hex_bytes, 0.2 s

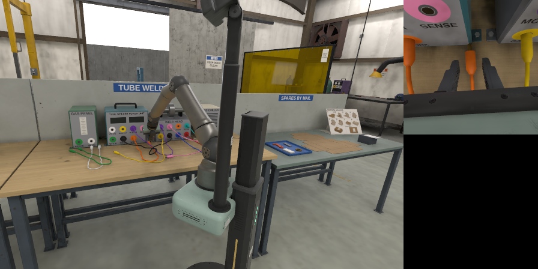R -343 478 1462, -25 82 51, 90 0 44, 36. Base. Camera 530, 1 28 96, 100 -5 0

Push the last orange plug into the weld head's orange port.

7FC80081B800800800AC4800800800
